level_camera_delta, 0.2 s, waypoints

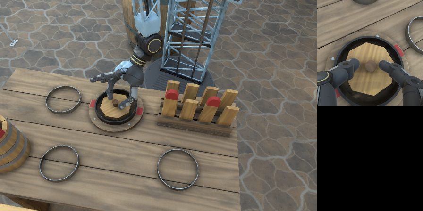R -119 791 590, -45 80 -40, -74 -8 67, 39, tips 0 -34 176, 30 124 157, 0 28 178, -30 120 161. Base. Camera 1630, 6 81 58, 100 -7 0

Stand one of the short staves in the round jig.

R501457501500502500495t500502499i500500500m500497499r500503497 B500500500
